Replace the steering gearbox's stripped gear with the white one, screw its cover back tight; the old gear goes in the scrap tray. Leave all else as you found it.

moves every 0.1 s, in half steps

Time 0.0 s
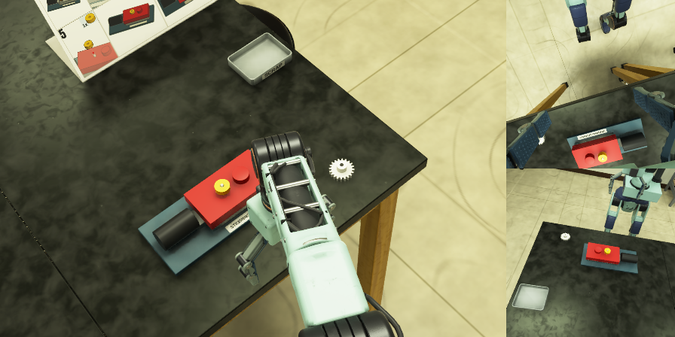C555 R490768388500600500418500442138e507670306

hold
B501499500
B503496500
B507491500
B510486500
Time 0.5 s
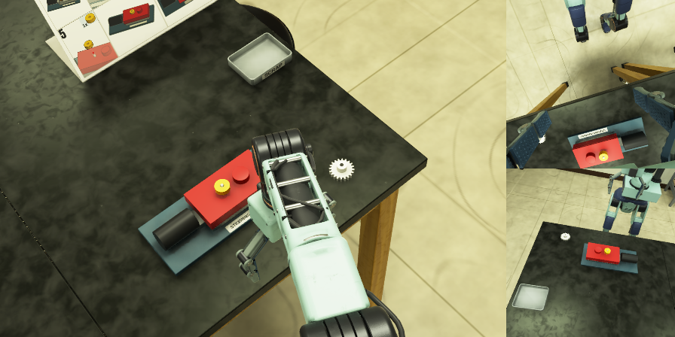C555 R490768390500600500418500442138e507670308

B514482500
B517479500
B519476500
B521472501
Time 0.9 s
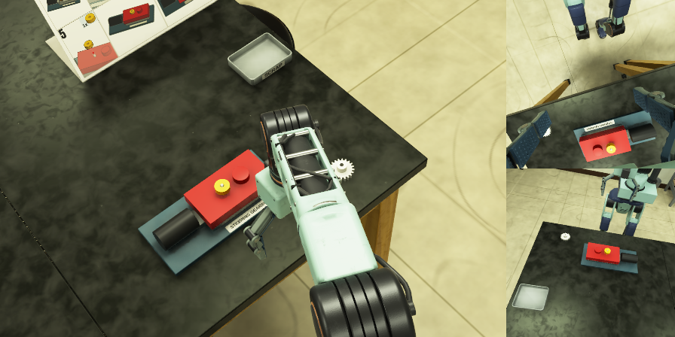C555 R493768399500600500418500442138e511670319

B524469501
B526467500
B527466500
B528464500
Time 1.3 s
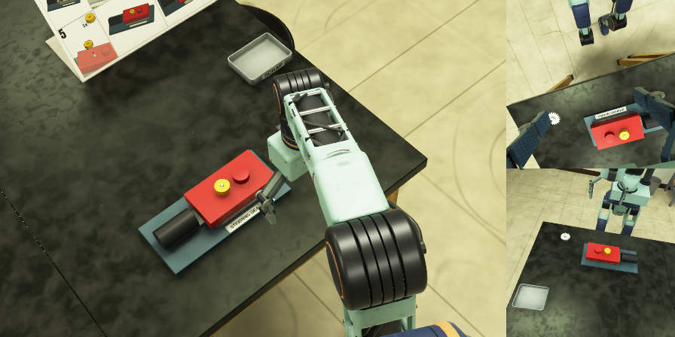C555 R499768418500600500419500442138e516670337

B529462500
B529463501
B529463501
B528464500
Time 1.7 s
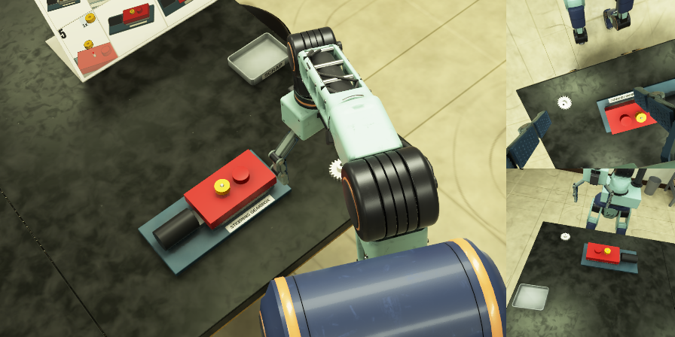C555 R505768438500600500419500442138e522670357

B528464500
B527466500
B525468500
B522472500
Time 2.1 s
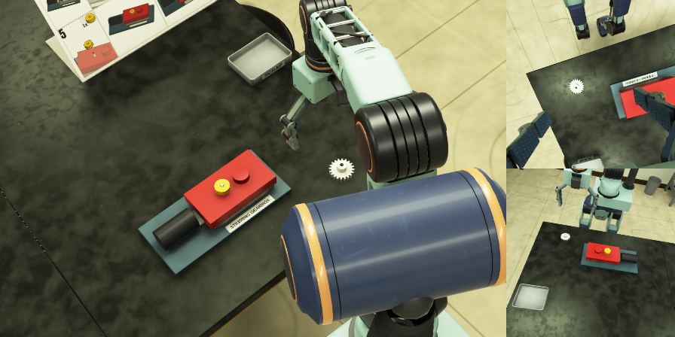C555 R509768454500600500419500442138e527670375

B520475501
B517478501
B514481500
B511485500
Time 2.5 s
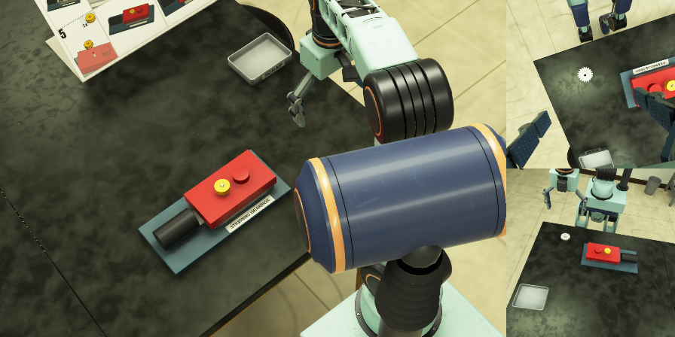C555 R514768468500600499419500442138e531670387

B508489500
B505494500
hold
hold
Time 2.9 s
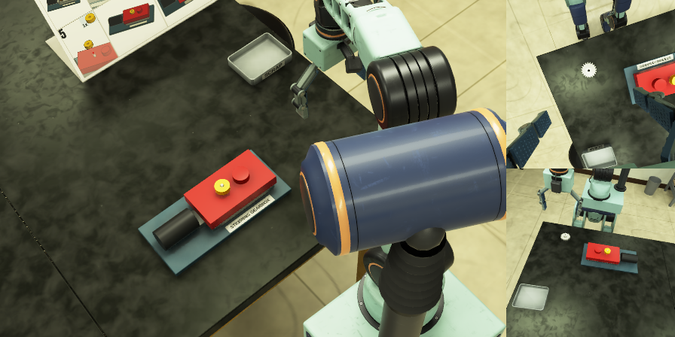C555 R515768472500600500419500442138e532670391

hold
hold
R471500489500538500460
R439500475500576500460
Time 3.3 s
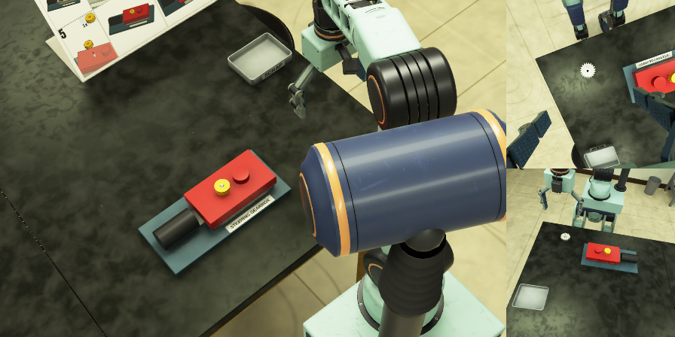C555 R512768471500600500413500451137e532670390

R415500462500590500460
R404500459501590501460
R404500459501588501460
R401502459499590501460
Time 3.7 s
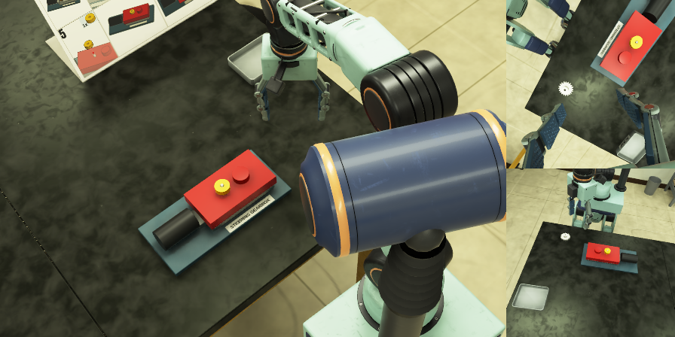C555 R493768463501600501401500516086e530670388

R400504457499592501460
R404510459500590503500
R405522460500590503500
R409536462499590501500
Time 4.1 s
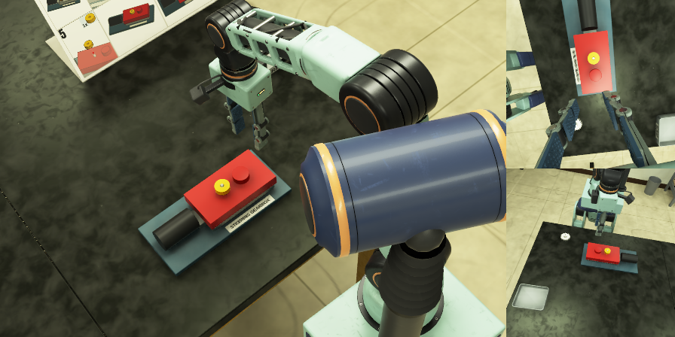C555 R471771453501600500434500576046e523671390

R422558466499590501500
R440574474500590503500
R462580483500592503500
R483570494501584501500
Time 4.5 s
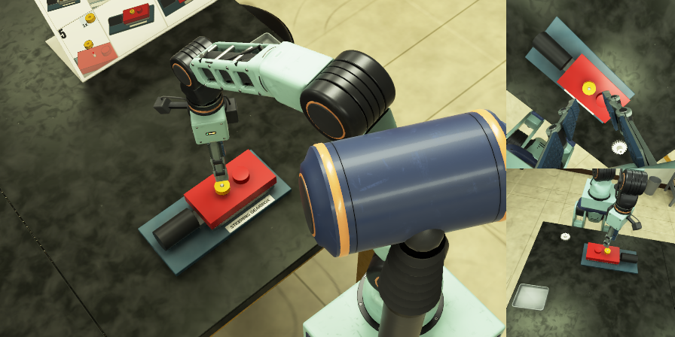C555 R457786448501600500497500600046e512674393

R496542498501552501500
hold
R501500501
R501500501
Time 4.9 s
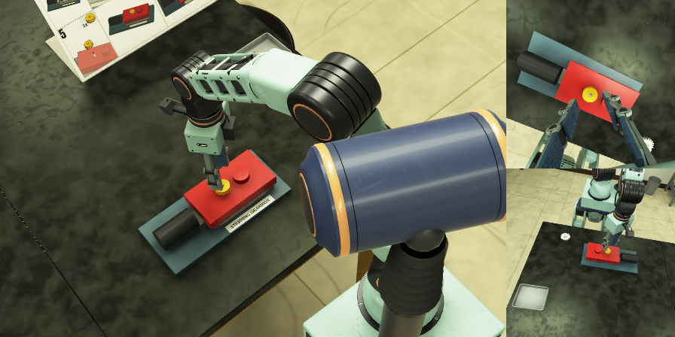C555 R457791447500600500520500598046e509675393

R500504500500500500495
R501518499
R501532499
R500540500
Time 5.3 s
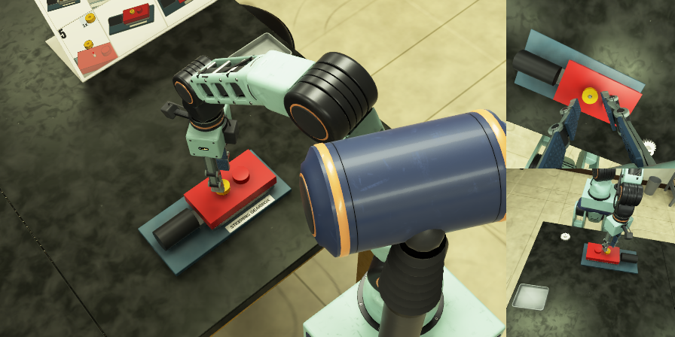C555 R457795447500600500520500598041e507676394

R500538500
R500526500
R501514499
R500506500
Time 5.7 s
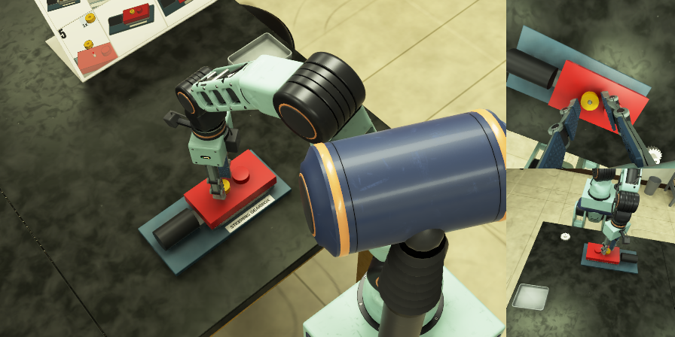C555 R457801447500600500520500598041e504677396

hold
hold
R500500500500500500460
hold
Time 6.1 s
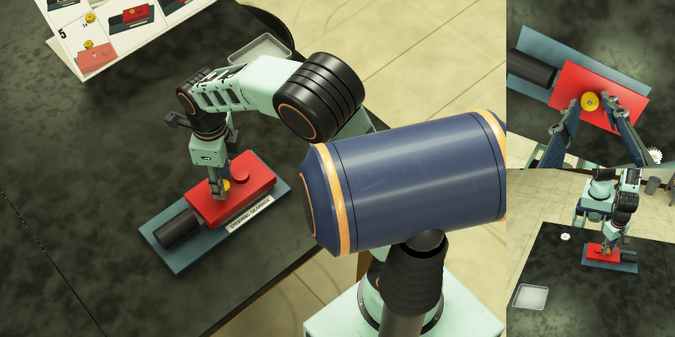C555 R457801447500600500520500598036e504677396

hold
hold
hold
hold
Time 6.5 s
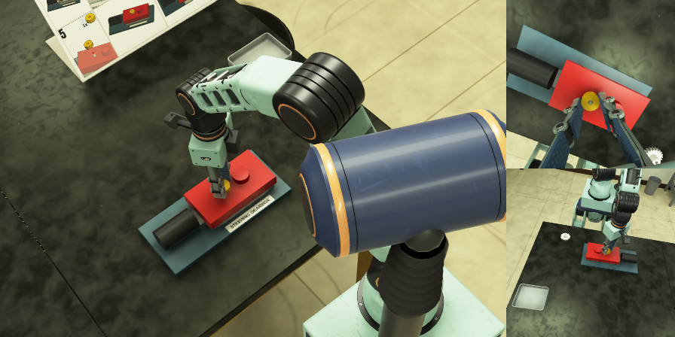C555 R457801447500600500520500598030e504677396

R500500503500492500500
R500500503500454500500
R500500503500414500500
R500500503500398500500
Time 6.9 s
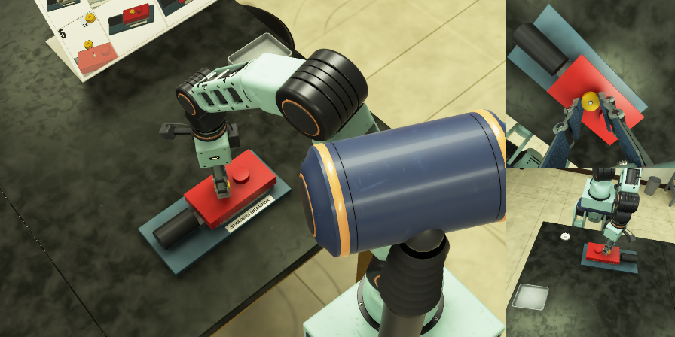C555 R457801447500600500477500597030e505677397

R501500501500394500500
R500500500500392500500
R500500500500394500500
R500500500500394500500
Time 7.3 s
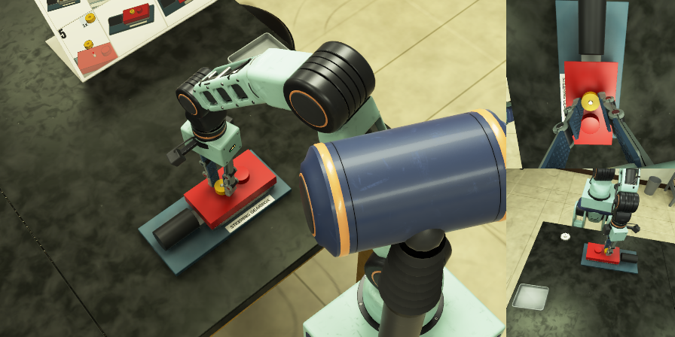C555 R457801447500600500414500550030e508677400

R500500500500394500500
R500500500500392500500
R500500500500392500500
R500500500500394500500
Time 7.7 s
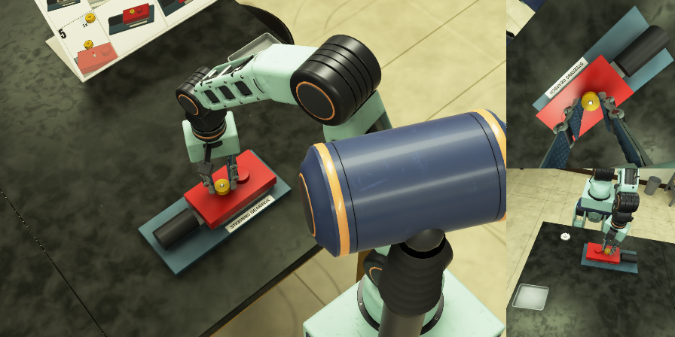C555 R457801447500600500404500472030e510677403

R501500501500394500500
R501500501500392500500
R501500501500394500500
R503500500500392500500
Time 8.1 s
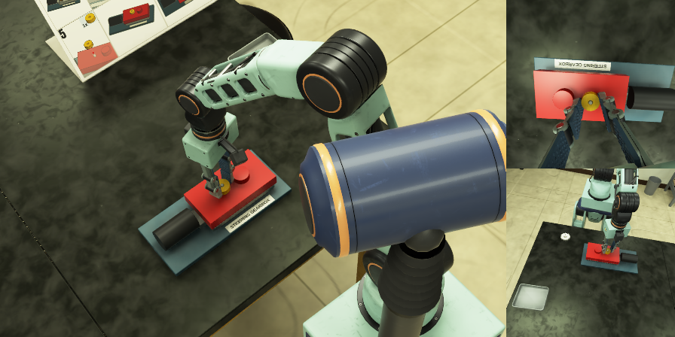C555 R457801447500600500454500411030e512677405

R503500500500392500500
R501500501500392500500
R501500501500392500500
R501500501501394501500
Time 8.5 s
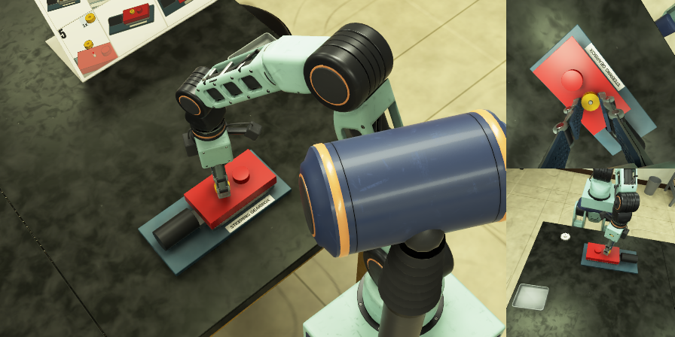C555 R457801447500600500534500406030e515677408

R501500501501394501500
R501500501501394499500
R501500501501392499500
R501500501503392500500
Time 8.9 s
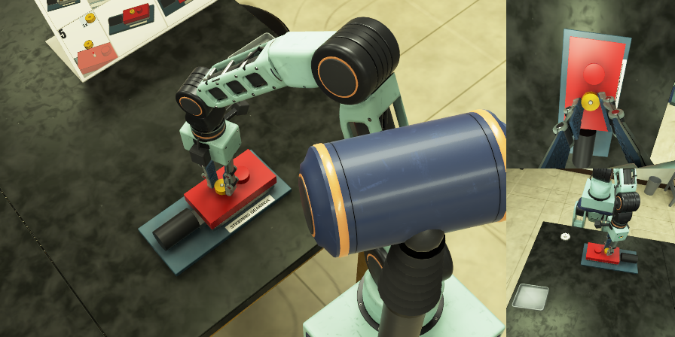C555 R457801447500600500591499459030e517678412

R501500501501394501500
R501500501500394500500
R501500501500394500500
R501500501500394500500
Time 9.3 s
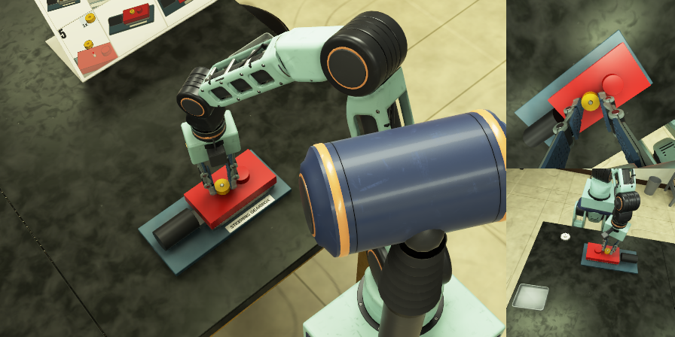C555 R457801447500600500593500538030e521679416

R500500503500390500500
R501500501500392500500
R501500501500400500500e533520544
R500502500500420500500e550536574
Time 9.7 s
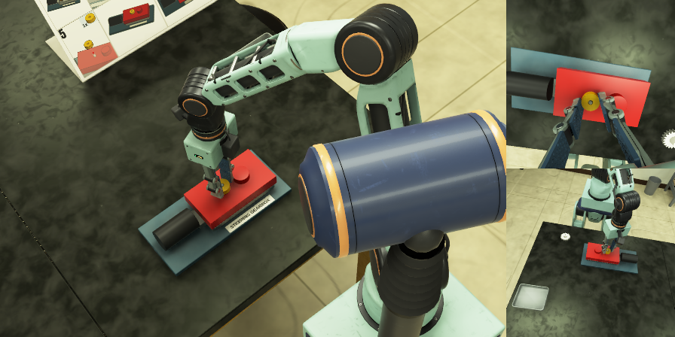C555 R457801447500600500540500592030e526682422

R500502500500444500500e556554590
R501502499499456501500e559572598
R501502499497458500500e560596608
R500500500497462500500e550618609
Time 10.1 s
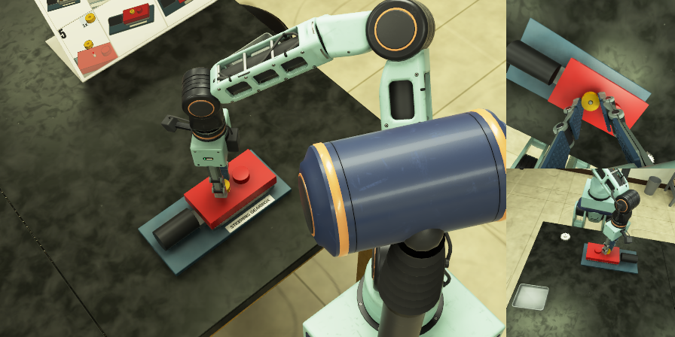C555 R457801447501600501506499600030e538696442

R500500500499476501500e533588573
hold
hold
hold
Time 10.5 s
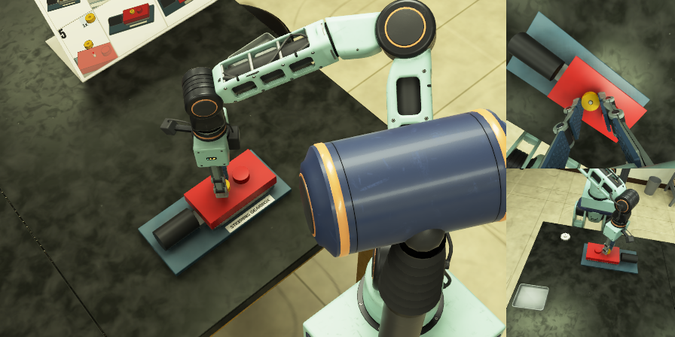C555 R457801447500600501499499600030e542707452

R500500500497500500515
R500500500497500500509
hold
hold
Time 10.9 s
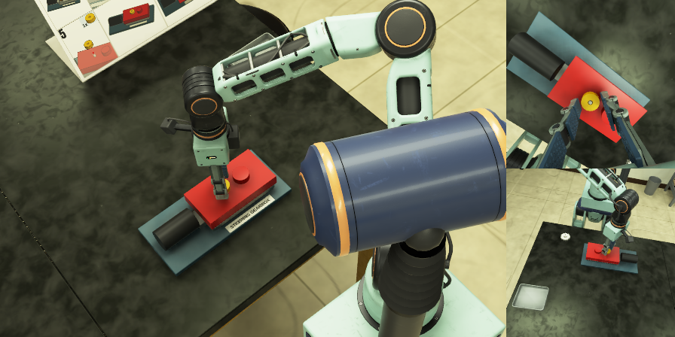C555 R457801447500600500499500600039e542707452

R500496500
R500492500e503502500
R500490500500524500500e500494494
R500494500500566500500e495474480
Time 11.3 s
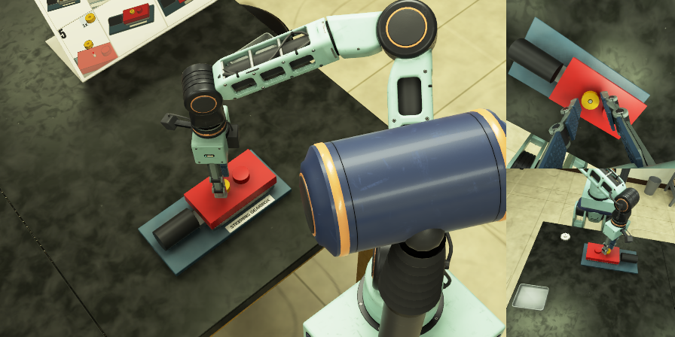C555 R457799447500600500513500599039e542707451

R500498500500594500500
R500500500500604500500
R500500500500604500500e486460467
R500500500500604500500
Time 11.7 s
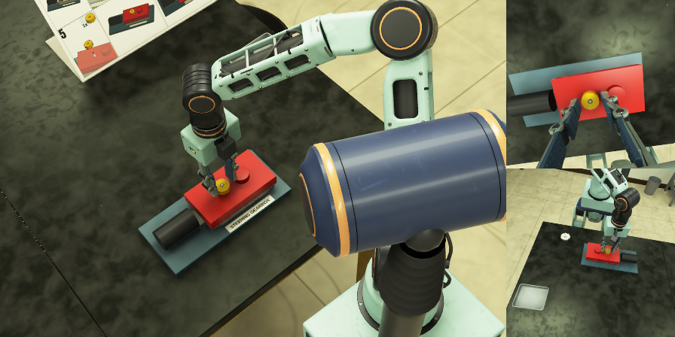C555 R457799447500600500579500562039e540698444

R500500500500606500500
R500500500500604500500
R499500499500602500500
R500500500500604500500e480472464
